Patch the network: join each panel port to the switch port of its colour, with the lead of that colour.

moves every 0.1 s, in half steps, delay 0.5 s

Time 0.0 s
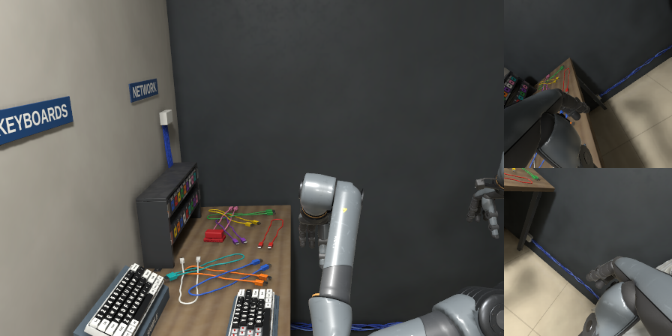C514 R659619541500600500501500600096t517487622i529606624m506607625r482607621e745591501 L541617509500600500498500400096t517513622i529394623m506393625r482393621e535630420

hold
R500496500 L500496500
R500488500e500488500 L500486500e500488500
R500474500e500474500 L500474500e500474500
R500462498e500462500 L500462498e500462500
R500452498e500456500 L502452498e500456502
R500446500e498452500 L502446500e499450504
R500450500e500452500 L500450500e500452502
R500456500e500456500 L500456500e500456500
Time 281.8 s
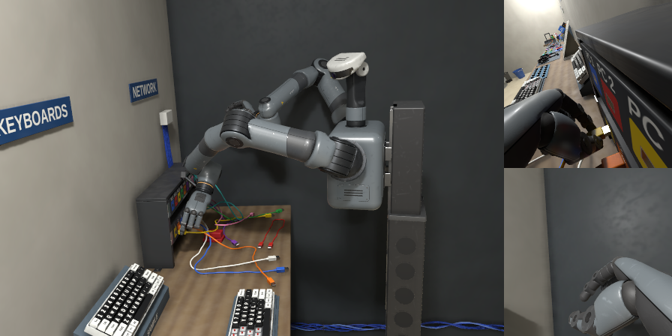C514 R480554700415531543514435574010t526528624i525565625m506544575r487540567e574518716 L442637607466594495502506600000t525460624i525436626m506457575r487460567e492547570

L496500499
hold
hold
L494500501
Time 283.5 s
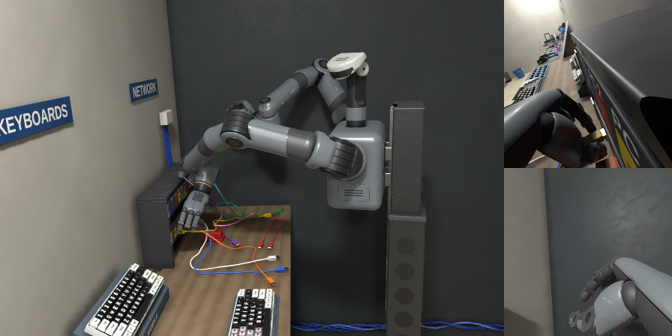C514 R480554700415531543514435574010t526528624i525565625m506544575r487540567e574518716 L440636607465594495502506600008t526471624i525436625m506457575r487460567e492547570

Lt497499501i500501500
Lt503500501i500502500
Lt505500500i500503500
L502500500i500503500
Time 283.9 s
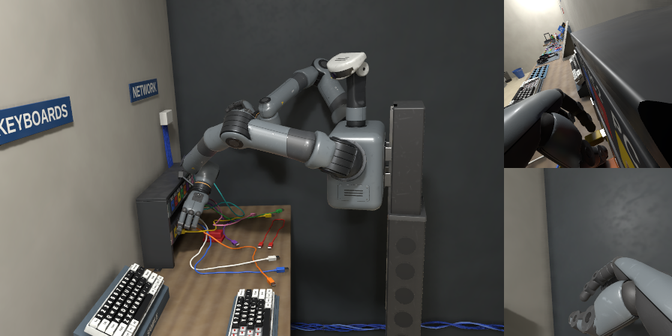C514 R480554700415531543514435574010t526528624i525565625m506544575r487540567e574518716 L440636606465594495502506600012t525474624i525434624m506457575r487460567e492547570

L511502496505504507500i500503500
L520504491508508512500t501501500
L524504488510510514500i500502499
L523504488510510514500i500500499
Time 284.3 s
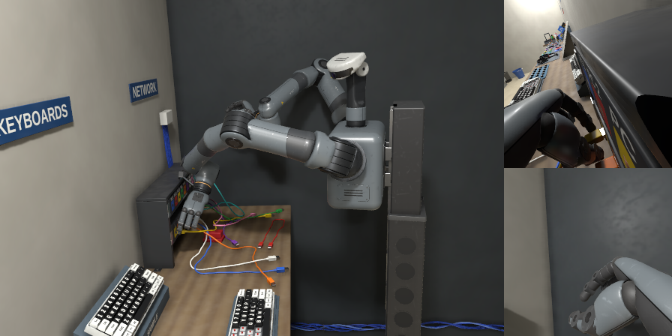C514 R480554700415531543514435574010t526528624i525565625m506544575r487540567e574518716 L440636607465594495502506600009t520471626i525435625m506457575r487460567e492547571

L514502492i500498500
hold
L500500500500500502500
Li500499500
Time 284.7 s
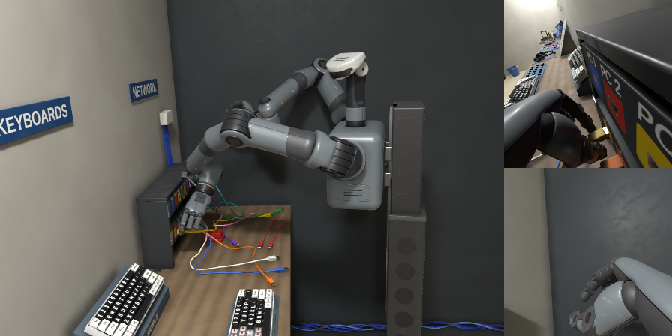C514 R480554700415531543514435574010t526528624i525565625m506544575r487540567e574518716 L442637606461592499504503600008t525472626i525438625m506457575r487460567e493546568

hold
L500500500
L500502500
L500504500
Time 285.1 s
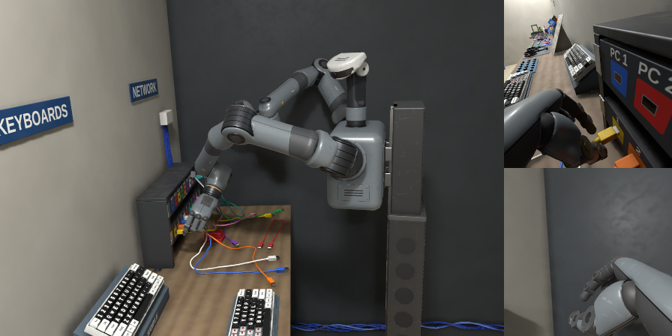C514 R480554700415531543514435574010t526528624i525565625m506544575r487540567e574518716 L445637605455589505509499600009t525472626i525437624m506457575r487460567e494543564

L500504500
hold
hold
hold
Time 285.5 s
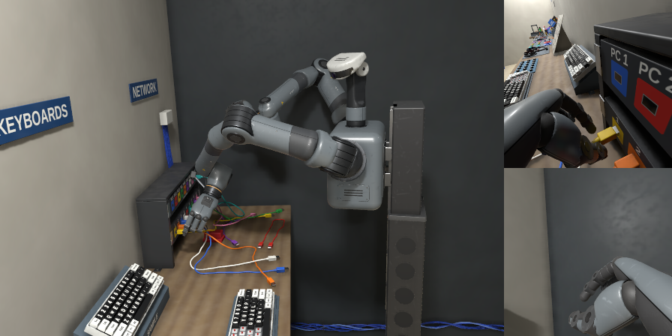C514 R480554700415531543514435574010t526528624i525565625m506544575r487540567e574518716 L445637605455589504509500600009t525472626i525436625m506457575r487460567e494543564

Lt500489498i499511498
hold
Lt500490498i499511498
Lt501487497i499508498
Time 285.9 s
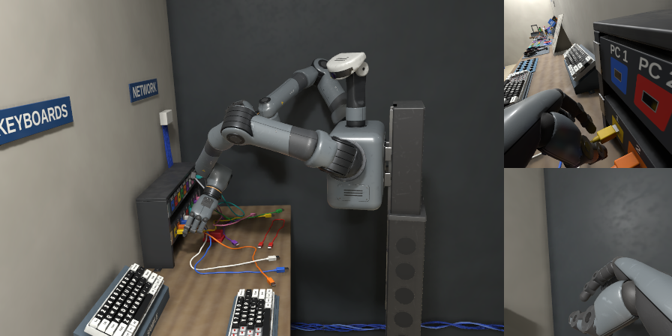C514 R480554700415531543514435574010t526528624i525565625m506544575r487540567e574518716 L445638605455589504509500600009t525472626i525436625m506457575r487460567e494544564

Lt502484495i499511497
Lt503480493i499513495
Lt504478491i499515494
L498500500i499517492
Lt505477490
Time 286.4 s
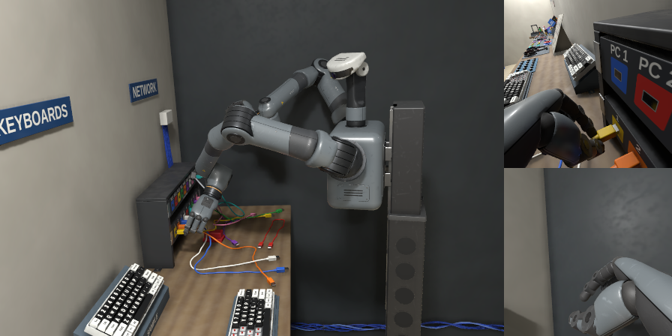C514 R480554700415531543514435574010t526528624i525565625m506544575r487540567e574518716 L445638605455589504509500600000t524466625i524444623m506457575r487460567e494544564

hold
hold
L490498498
L484496497
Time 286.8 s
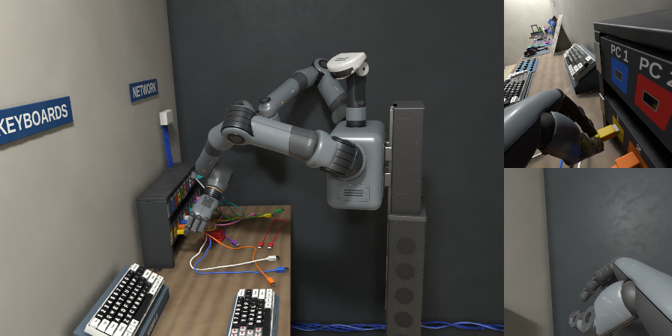C514 R480554700415531543514435574010t526528624i525565625m506544575r487540567e574518716 L445638605455589504509500600000t524463624i524446624m506457575r487460567e494544564

L480496498
L476496500
L472496499t501498500i500505497
L467496500i499507496
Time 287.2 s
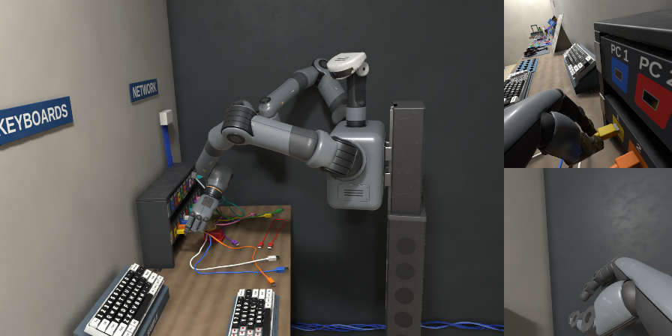C514 R480554700415531543514435574010t526528624i525565625m506544575r487540567e574518716 L445638605455589504509500600000t526462624i524445624m506457575r487460567e494544565

L465496502t502495499i499509496
L467498502t506491497i499513493
L463498503t509487495i499515492
R491504503 L458498507t512483493i499516492
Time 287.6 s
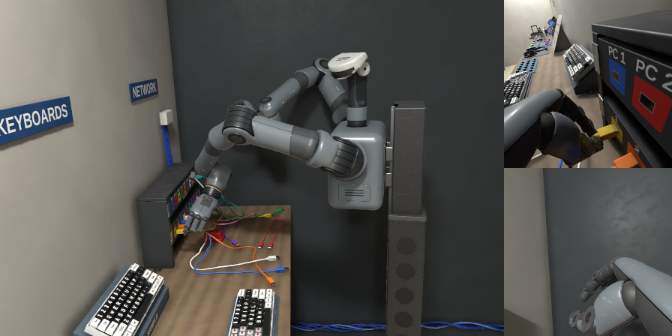C514 R481553700415531543514435574010t526528624i525565625m506544575r487540567e574518716 L445638605456589504509500600000t525462624i524445624m506457575r487460567e494544565

L458496507
R487506504 L462496505
L479496504
L495496503
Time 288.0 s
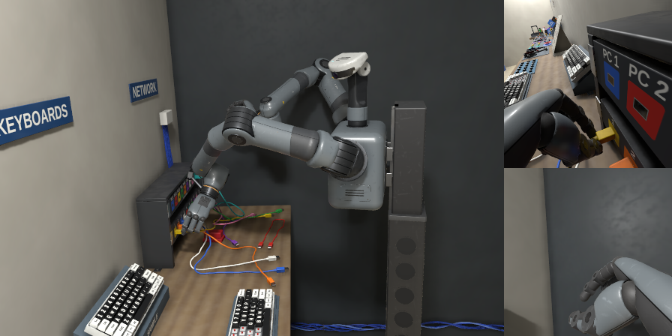C514 R481553699415530542514435574010t526528624i525565625m506544575r487540567e574518716 L443637604456590504509500600000t521465625i524447623m506457575r487460567e493545565

L497496504
L495494503t502494499i500504499
R500500500 L494494501t502491498i499506498
Lt503487497i499509497
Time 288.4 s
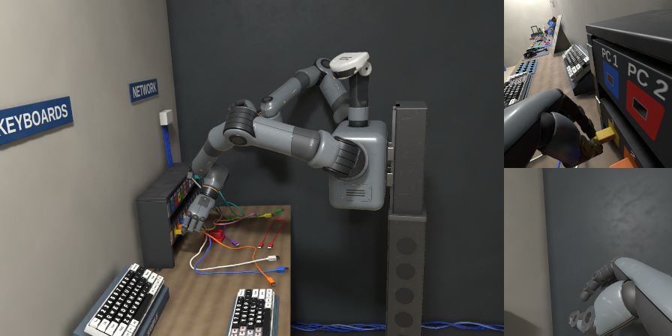C514 R482553699415530542514435574010t526528624i525565625m506544575r487540567e574518716 L443638604457590504509500600000t522465624i524447622m506457575r487460567e493545565

Lt504499499i500499499
R498502500 Lt506509498i501492500
R498502498 Lt508514497i501492500
Lt508516497i501492500
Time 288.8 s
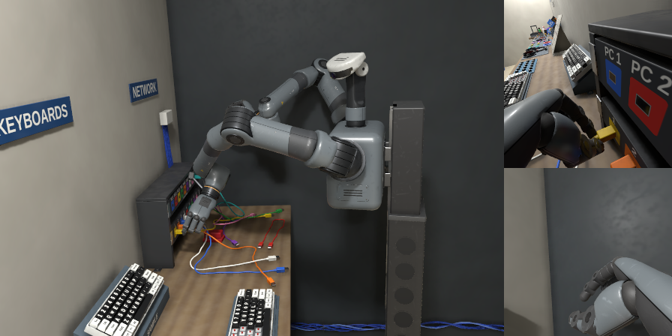C514 R480553700415531543514435574010t526528624i525565625m506544575r487540567e574518716 L443638604455589504509500600000t524465624i524446623m506457575r487460567e493544564

Lt501509500i501492500
Lt495498502i500497501
R502498502 Lt494493502i500500501
Lt496492501
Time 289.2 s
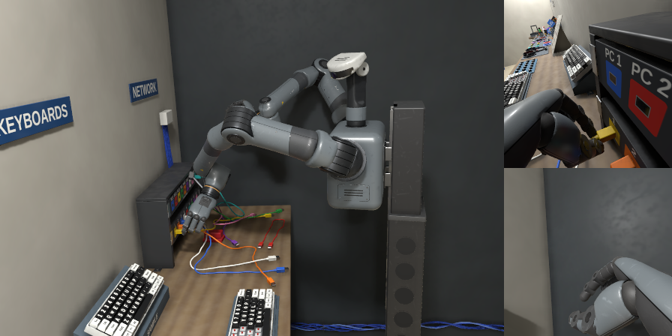C514 R480553700415531543514435574010t526528624i525565625m506544575r487540567e574518716 L443637605455589504509500600001t525467624i524443623m506457575r487460567e493544564

R500500500
hold
Li500501501
hold
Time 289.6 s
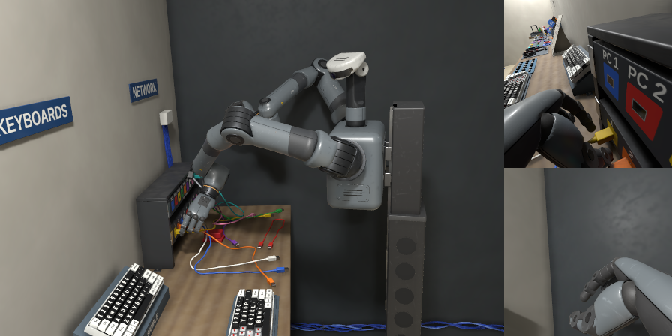C514 R480554700415531543514435574010t526528624i525565625m506544575r487540567e574518715 L442637604455589504509500600019t529480623i525433624m506457575r487460567e493544564

hold
R488512490496492497500 L517484497
R472526475493480493500 L534466490
R456544453488466486500 L548444468e526450458
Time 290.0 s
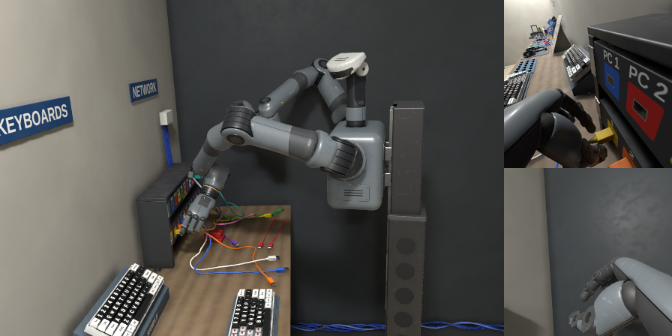C514 R480554700415531543514435574010t526528624i525565625m506544575r487540567e574518716 L443637604455589504509500600010t525472624i525435624m506457575r487460567e493544564

R447558436485456481500 L555428445
R445566423486450477500 L548426423
R449570420486448475500 L533434406
R454570417488448474500e485514503 L516444397
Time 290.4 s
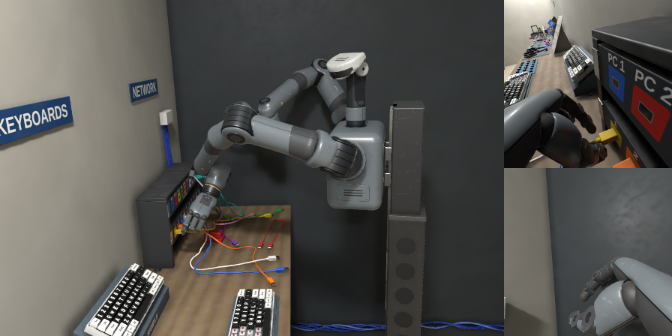C514 R478556698414533538509436576010t526528624i525565625m506544575r487540567e573518716 L445635604455589505509499600009t525472624i525436625m506457575r487460567e494543563

R460574416491446472500e480512498 L505450391e563512377
R470576415495446473500 L494458387e565536378
R477578415497446471500 L488466386498498500500e569548388
R484578418499448471500 L488480406
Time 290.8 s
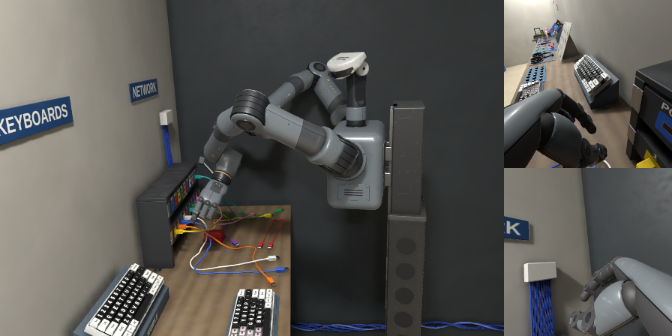C514 R468567686412546511480443580010t526528624i525564625m506544575r487540567e569521717 L454622594454589505509499600009t525472624i525436625m506457575r487460567e502532550

R492580421501448472500 L490492433498498500500
R499582427503448472500 L492498468
R504584432505448472500e456502464 L496500491
R511588437507448473500e451492444
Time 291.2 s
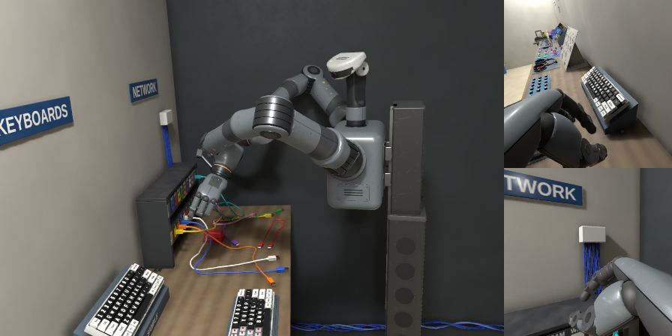C514 R460584666426562476441456568010t526528624i525564625m506544575r487540567e564524717 L456611571455589505509499600009t525472624i525436625m506457575r487460567e516533523

R517590440511448474500
R522594445515448474500
R525598454516448477500
R526608466516450479500
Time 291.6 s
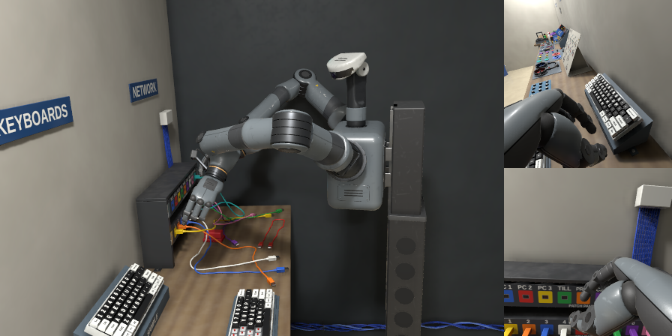C514 R459601648454576454413472540010t526528624i525564625m506544575r487540567e556527714 L454609556455589505509499600009t525472624i525436625m506457575r487460567e525540511

R527610476516456480500
R523594488512470488500
R513570494507482493500
R506536499 L502498500
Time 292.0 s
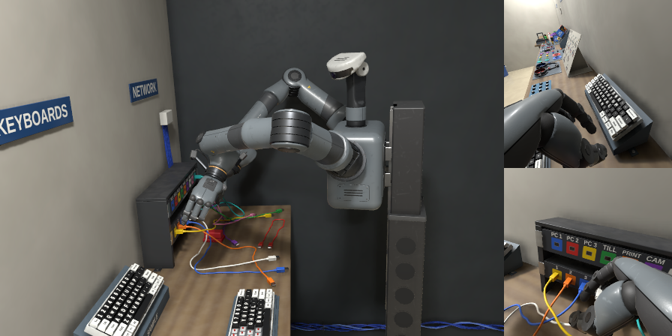C514 R465624634494586450400491497010t526528624i525564625m506544575r487540567e545525698 L454609556455589504508500600009t525472624i525436625m506457575r487460567e525540511

hold
hold
R500498500
hold
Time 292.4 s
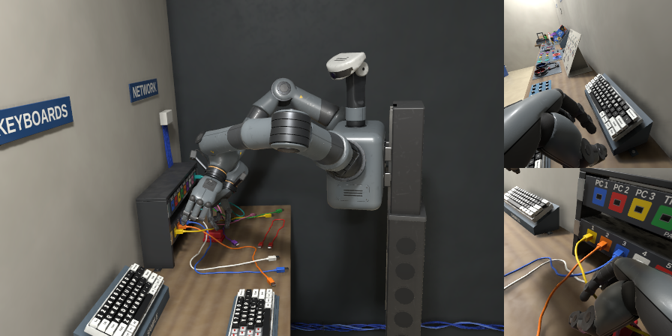C514 R470646630518590461405505469010t526528624i525564625m506544575r487540567e533532682 L454609556455589504508500600009t525472624i525436625m506457575r487460567e525540511

hold
R517506507506500503500
R534514512511500504500
R540522515513498504500
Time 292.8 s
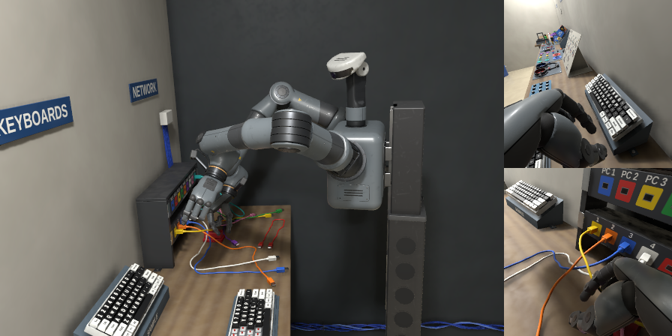C514 R471649630519590462406506467010t526528624i525564625m506544575r487540567e531536682 L454609556455589504508500600009t525472624i525436625m506457575r487460567e525540511

R538526515511498504500
R525532511
R511536504502500500500
R504532503
R500522502
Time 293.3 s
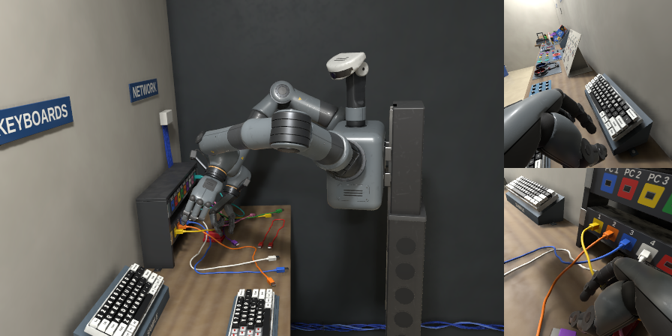C514 R474650631517592465406505468010t526528624i525565625m506544575r487540567e532535683 L454609556455589504508500600009t525472624i525436625m506457575r487460567e525540511

R500510500
hold
hold
hold
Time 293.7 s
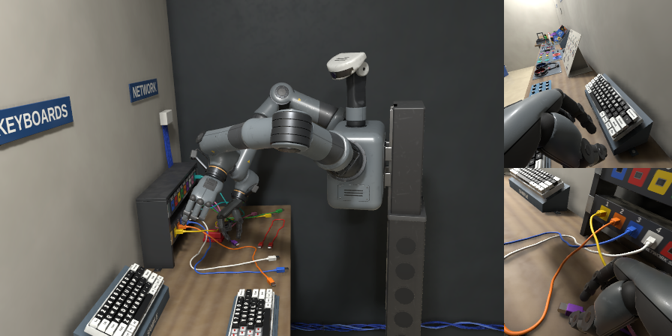C514 R479657633516594470406505467010t526528624i525565625m506544575r487540567e531538687 L454609556455589504508500600009t525472624i525436625m506457575r487460567e525540511

hold
hold
hold
hold
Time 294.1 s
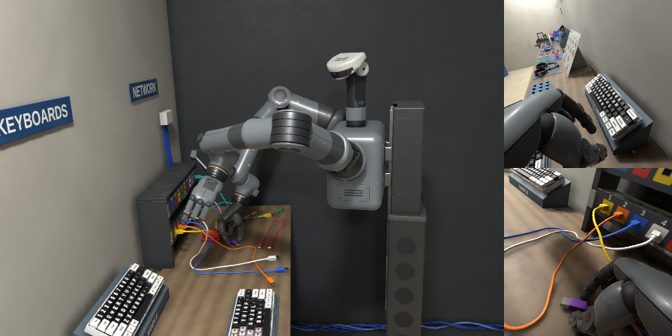C514 R480660633516594471406505467010t526528624i525565625m506544575r487540567e530541688 L454609556455589504508500600009t525472624i525436625m506457575r487460567e525540511

hold
Rt499507500i499493500
Ri499487497
Rt500506500i499485496
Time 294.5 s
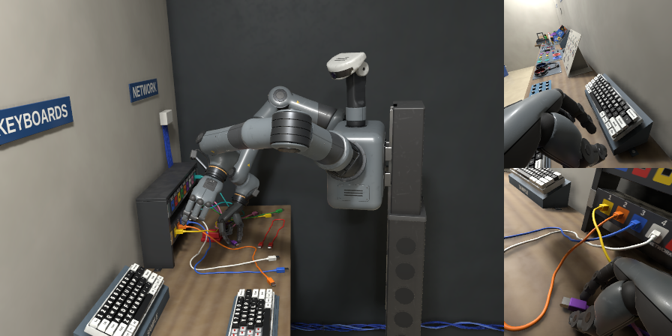C514 R480660633516594470406505467010t526528624i525565625m506544575r487540567e530540688 L454609556455589504508500600009t525472624i525436625m506457575r487460567e525540511

Rt500507499i498483493
Rt501513497i499483492
Rt501520495i499483492
Rt502526493i499484492
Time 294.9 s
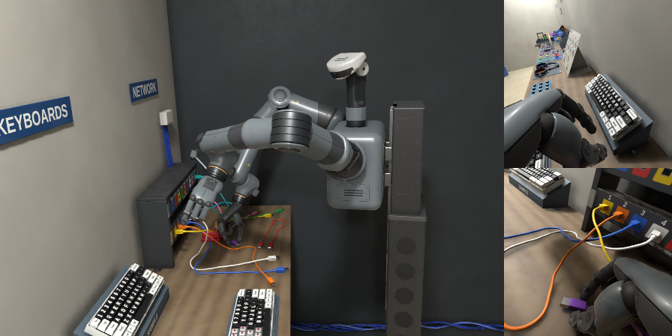C514 R480660633516594470406505467009t526529624i525564625m506544575r487540567e530540688 L454609556455589504508500600009t525472624i525436625m506457575r487460567e525540511

Rt502532489
Rt502534488
hold
hold
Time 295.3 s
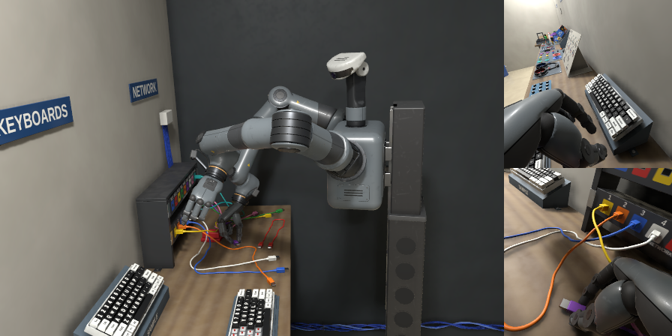C514 R480660633516594470406505467004t525529626i524554623m506544575r487540567e530540688 L454609556455589504508500600009t525472624i525436625m506457575r487460567e525540511

hold
R502486498500502500500
R505470497
R507452493500504500500
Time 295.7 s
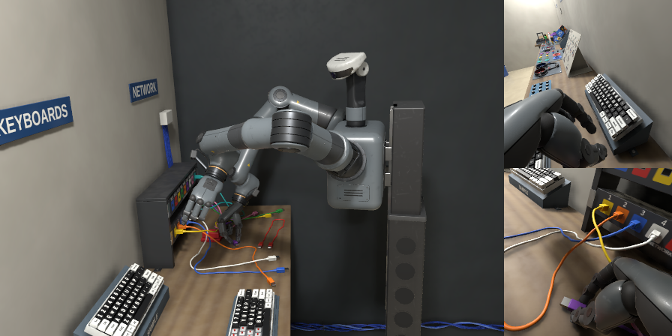C514 R480660633516594470406505467001t525533625i524558624m506544575r487540567e530540688 L454609556455589504508500600009t525472624i525436625m506457575r487460567e525540511

R512438490498506500500
R521420484496514499500
R533410477494522501500
R543404473492530501500
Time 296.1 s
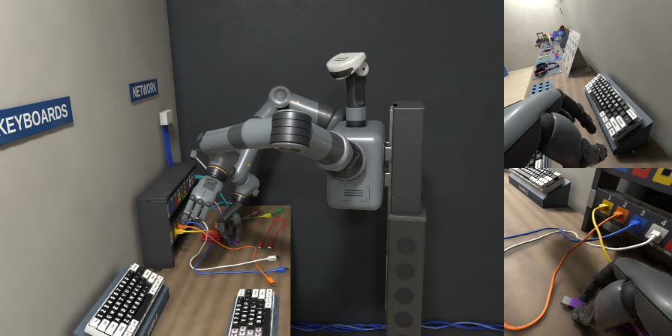C514 R480659633516594470406505467000t525536625i525560625m506544575r487540567e531539688 L454609556455589504508500600009t525472624i525436625m506457575r487460567e525540511

R552404469490536500500e571428499
R557402468489544502500e580430494
R560406470489548502500e584434487
R556414482491552503500e578448498
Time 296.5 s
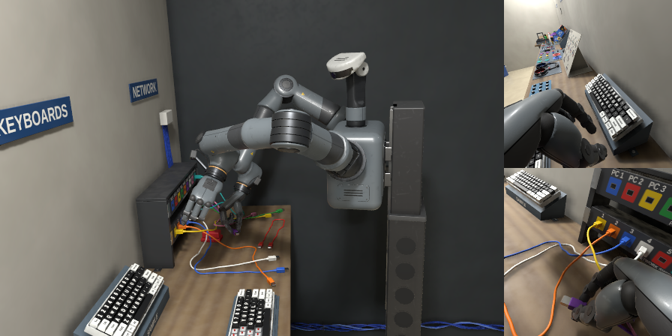C514 R482646631514594468404505473000t525536625i525560625m506544575r487540567e537528685 L454609556455589504508500600009t525472624i525436625m506457575r487460567e525540511

R549424497493556503500e560472527
R540436513493558503500e544488536
R532446526495558503500e529496532
R525456533498560502500e521496516
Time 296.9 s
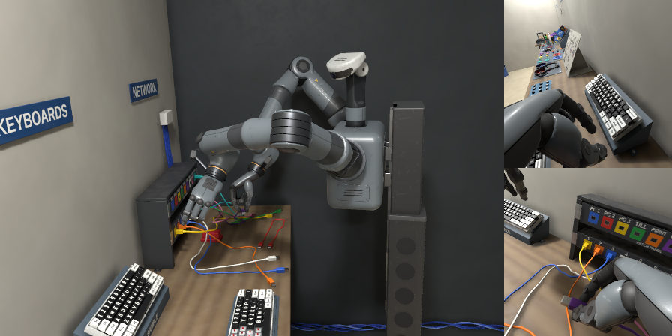C514 R491627626504592461400503495000t525536625i525560625m506544575r487540567e552512685 L454609556455589504508500600009t525472624i525436625m506457575r487460567e525540511

R520464538498560500500e510502512
R513470543500560500500e506500503
R504474547500560498500e494502501
R491482549500560498500e478508496
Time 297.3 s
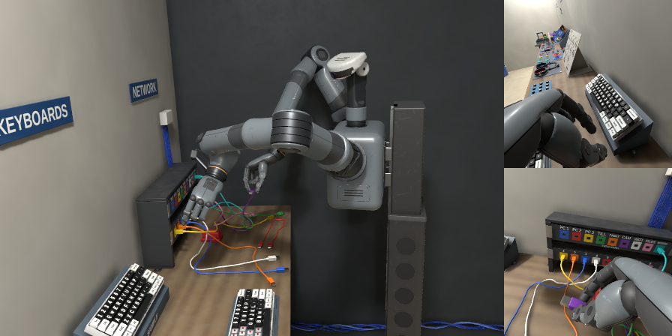C514 R503608624482589458408500540000t525536625i525560625m506544575r487540567e566505689 L454608556455589504508500600009t525472624i525436625m506457575r487460567e525540511

R477490551500560500500e470508486
R458506555500558500500e462508475
R437518556500558498500e449514468
R421528553500550498500
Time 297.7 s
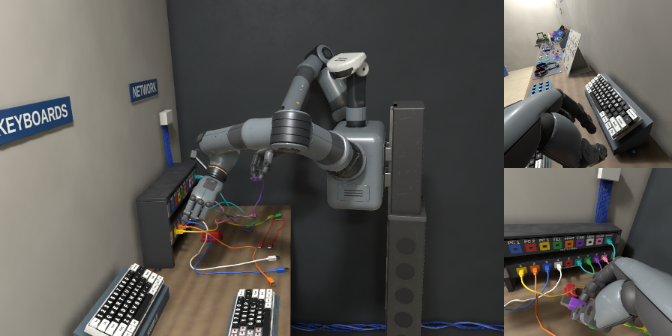C514 R507599633464588469434500575000t525536625i525560625m506544575r487540567e570504692 L454609556455589504508500600009t525472624i525436625m506457575r487460567e525540511

R408536548500542500500
R400540539502530500500
R397538528502518500500
R399534518500508502500
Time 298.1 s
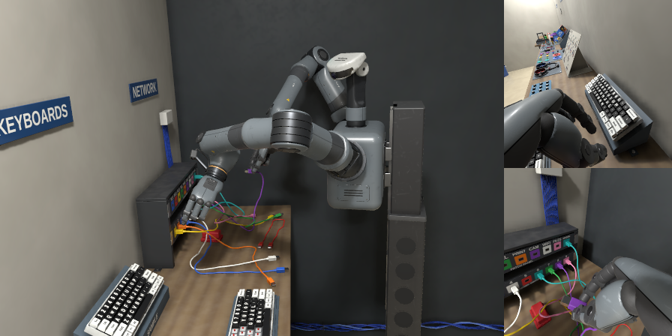C514 R502597645454588487473500596000t525536625i525560625m506544575r487540567e564506689 L454608556455589504508500600009t525472624i525436625m506457575r487460567e525540511

R404530511e451544477
R414522505
R428514503
R445508500
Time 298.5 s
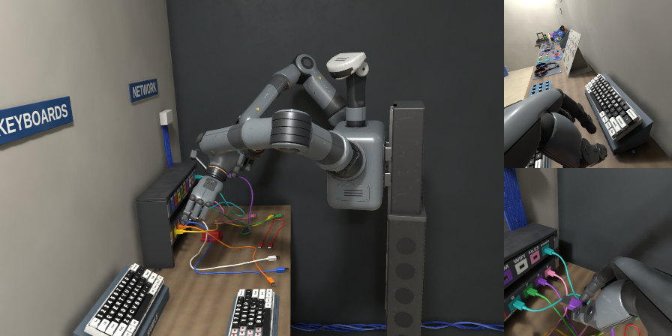C514 R483604655454589502505500600000t525536625i525560625m506544575r487540567e550513684 L454609556455589504508500600009t525472624i525436625m506457575r487460567e525540511

R462504499
R480500498
hold
hold
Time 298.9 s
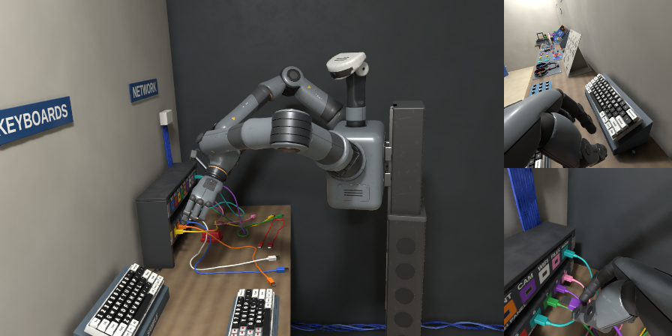C514 R463611658454589504509500600000t525536625i525560625m506544575r487540567e539523679 L454609556455589504508500600009t525472624i525436625m506457575r487460567e525540511

hold
R493500503500502500500
R485500503498504498500
R481502503498504498500
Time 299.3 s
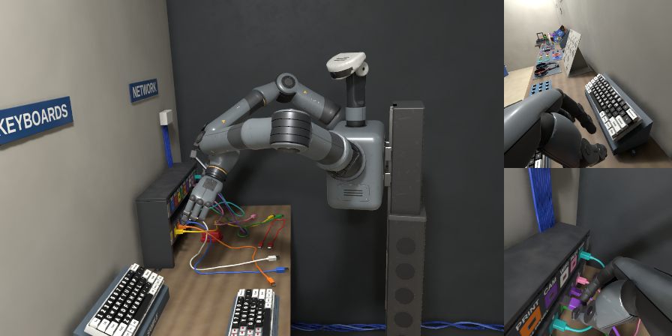C514 R454612658454588504508500600000t525536625i525560625m506544575r487540567e535528677 L454609556455589504508500600009t525472624i525436625m506457575r487460567e525540511

R483500503498504498500
R487500502
R490500500
R492498501
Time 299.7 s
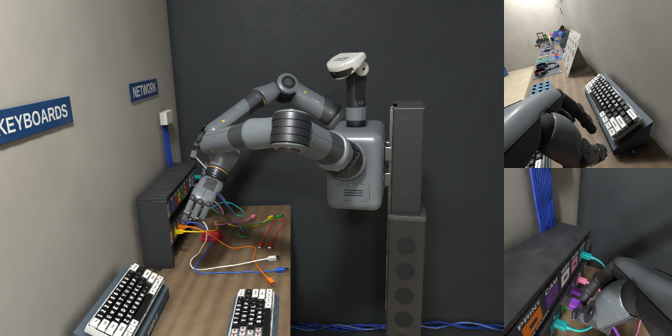C514 R454612658453588504508500600000t525536625i525560625m506544575r487540567e534529677 L454609556455589504508500600009t525472624i525436625m506457575r487460567e525540511

R491498503
R489498502
R487500502
hold
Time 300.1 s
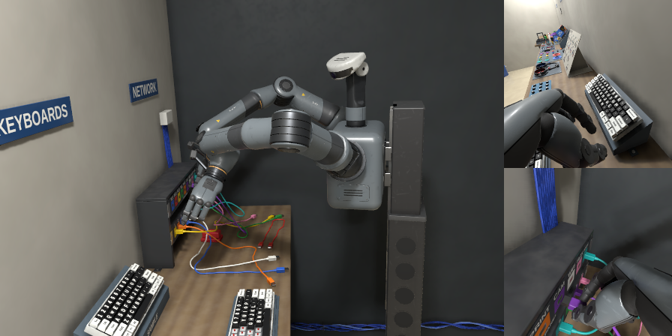C514 R450612658455589504512501599000t525536625i525560625m506544575r487540567e533531676 L454609556455589504508500600009t525472624i525436625m506457575r487460567e525540511

hold
R489500502
hold
R491500503
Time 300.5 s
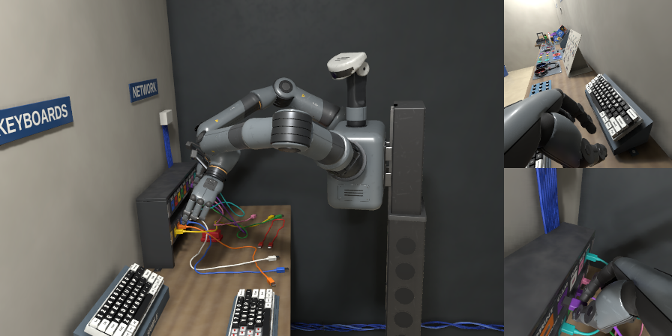C514 R449612658455589504512501599000t524536625i525560625m506544575r487540567e532532676 L454608556455589504508500600009t525472624i525436625m506457575r487460567e525540511

R504502501
R516502499
R516502499
R510498500
